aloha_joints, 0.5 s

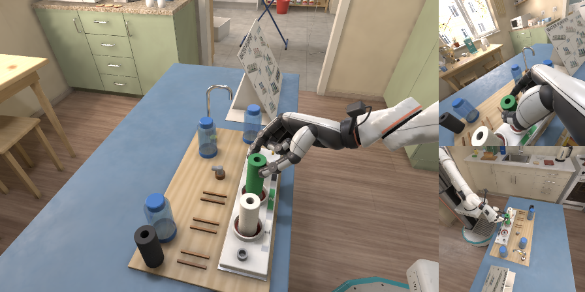R joints 32 -11 139 98 25 -61, 583 -155 164, 63 45 -63, 59 -81 1, 22, tips 21 35 176, 21 94 178, 9 64 89, -15 60 80, -31 60 72. Torso joints 366. Base. Camera 543 294 606, 22 -72 -66, -96 -28 -2
[0.564, -0.191, 2.418, 1.718, 0.433, -1.060, 0.16, 0.021, 0.035, 0.176, 0.021, 0.094, 0.178, 0.009, 0.064, 0.089, -0.015, 0.060, 0.080, -0.031, 0.060, 0.072, 0.366, 0.000, 0.000, 0.000]

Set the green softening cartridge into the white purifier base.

[0.565, -0.182, 2.422, 1.739, 0.440, -1.089, 0.05, 0.022, 0.050, 0.174, 0.023, 0.079, 0.175, 0.009, 0.063, 0.090, -0.014, 0.060, 0.080, -0.030, 0.059, 0.072, 0.366, 0.000, 0.000, 0.000]
